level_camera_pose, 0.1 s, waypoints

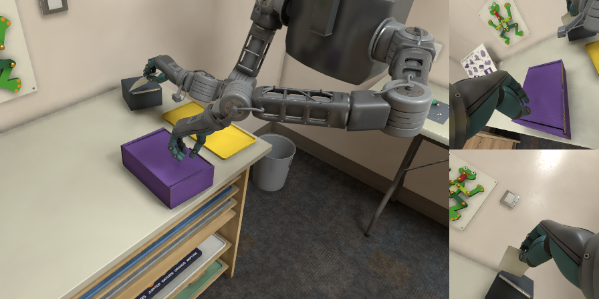R -203 592 1126, -65 61 45, -43 -79 44, 0, tips 15 43 123, 21 53 124, 4 55 124, -12 54 121. L -49 621 774, -6 100 2, 98 6 -20, 8, tips 15 -35 125, 21 -58 125, 4 -58 125, -12 -59 122. Base. Camera 1577, 5 61 79, 100 -8 0
R449648532435561545457421544000t500500500i500500500m500500500r500500500 L488655444494600502598506480008t500500500i500500500m500500500r500500500 B500500500

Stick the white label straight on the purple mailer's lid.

R451647521424561523445422529000t501506498i499496499m500499499r499499499 L488655443494600501598506481008 B500499500
